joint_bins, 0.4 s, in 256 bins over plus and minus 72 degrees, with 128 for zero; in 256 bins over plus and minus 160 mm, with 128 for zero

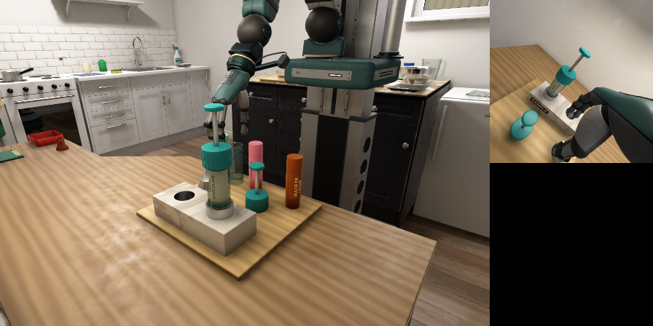R joints -7 31 124 -10 4, 552 77 179, -3 4 -100, 100 7 -3, 63, tips 15 8 125, 21 86 126, 4 86 125. Torso joints 739. Base. Camera 976 530 365, -66 -65 -38, -70 72 -2

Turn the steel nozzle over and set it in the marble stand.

141 144 122 119 129 169 128 128 128 128 128 128 128 128 128 128 128 128 128
